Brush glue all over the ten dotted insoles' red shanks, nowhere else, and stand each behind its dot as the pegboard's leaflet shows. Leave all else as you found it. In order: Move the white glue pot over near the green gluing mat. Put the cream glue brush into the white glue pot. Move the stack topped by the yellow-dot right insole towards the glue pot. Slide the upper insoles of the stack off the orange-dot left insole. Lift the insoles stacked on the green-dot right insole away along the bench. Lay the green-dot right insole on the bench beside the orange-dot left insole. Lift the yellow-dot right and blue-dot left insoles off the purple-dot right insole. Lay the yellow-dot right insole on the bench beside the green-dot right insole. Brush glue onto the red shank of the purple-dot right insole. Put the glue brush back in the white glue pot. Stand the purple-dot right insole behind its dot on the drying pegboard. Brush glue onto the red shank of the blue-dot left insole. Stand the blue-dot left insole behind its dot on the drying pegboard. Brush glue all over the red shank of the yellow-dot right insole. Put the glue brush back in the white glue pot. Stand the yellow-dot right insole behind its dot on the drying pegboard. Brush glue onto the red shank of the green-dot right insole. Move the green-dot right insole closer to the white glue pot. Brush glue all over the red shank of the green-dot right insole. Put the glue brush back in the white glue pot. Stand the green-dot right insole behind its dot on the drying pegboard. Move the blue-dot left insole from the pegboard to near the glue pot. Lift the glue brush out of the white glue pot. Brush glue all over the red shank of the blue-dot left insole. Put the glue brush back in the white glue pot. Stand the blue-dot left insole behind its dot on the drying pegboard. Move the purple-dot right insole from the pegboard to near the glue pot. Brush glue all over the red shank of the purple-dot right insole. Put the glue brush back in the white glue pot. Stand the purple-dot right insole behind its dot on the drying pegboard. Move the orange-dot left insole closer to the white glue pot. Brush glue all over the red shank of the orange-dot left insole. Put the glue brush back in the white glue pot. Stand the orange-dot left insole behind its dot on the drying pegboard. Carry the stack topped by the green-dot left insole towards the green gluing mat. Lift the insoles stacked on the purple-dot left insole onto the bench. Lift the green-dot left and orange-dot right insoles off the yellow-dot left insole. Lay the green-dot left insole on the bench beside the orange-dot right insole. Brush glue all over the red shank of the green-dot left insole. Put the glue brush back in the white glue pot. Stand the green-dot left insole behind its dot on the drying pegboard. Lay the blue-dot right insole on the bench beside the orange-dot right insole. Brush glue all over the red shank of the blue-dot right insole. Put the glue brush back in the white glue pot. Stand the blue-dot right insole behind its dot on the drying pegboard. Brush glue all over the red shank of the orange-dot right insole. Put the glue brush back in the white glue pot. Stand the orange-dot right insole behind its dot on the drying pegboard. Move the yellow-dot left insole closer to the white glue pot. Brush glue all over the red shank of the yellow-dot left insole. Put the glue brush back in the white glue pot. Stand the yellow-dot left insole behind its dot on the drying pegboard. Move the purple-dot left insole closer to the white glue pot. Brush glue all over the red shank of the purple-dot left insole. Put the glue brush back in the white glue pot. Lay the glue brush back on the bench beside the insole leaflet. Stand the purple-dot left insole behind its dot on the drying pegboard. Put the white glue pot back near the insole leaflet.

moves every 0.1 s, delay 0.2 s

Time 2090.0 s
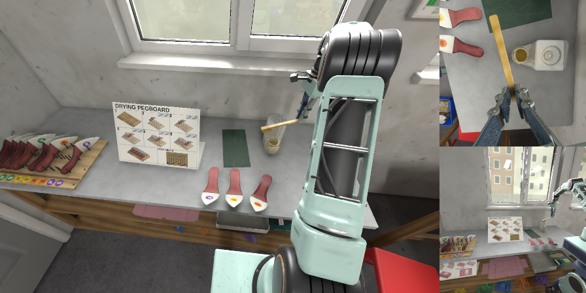C549 R590629400498600498492502600013e559537322 E506549

hold
R499500502501500496500
R497500504501500490500
R495500506501500486500
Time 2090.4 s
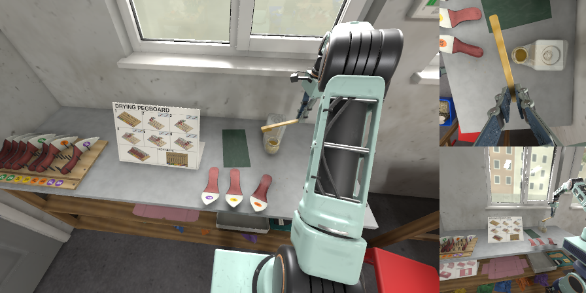C549 R590629400499600499492501600013e559537322 E506549

R495500507500500483500
R496499507501500482500
R495499506501500482500
R495499506501500482500
